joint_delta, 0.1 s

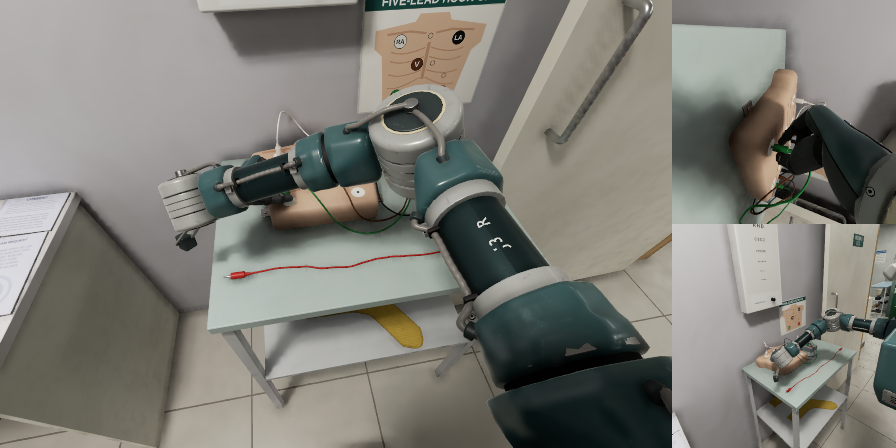R joints 92 2 -111 83 42 -100 55, 603 13 70, 15 -78 -61, 98 20 -2, 3, tips 10 34 124, 16 58 126, 7 45 62, -10 43 56, -22 42 51. Torso joints 612. Base. Head -10 50. Camera 130 -14 529, 63 -11 -77, -17 -99 0

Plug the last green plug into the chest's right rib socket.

R500500500500500500499502t500499499i500501499m500500500r500500500l500500500 B500500500
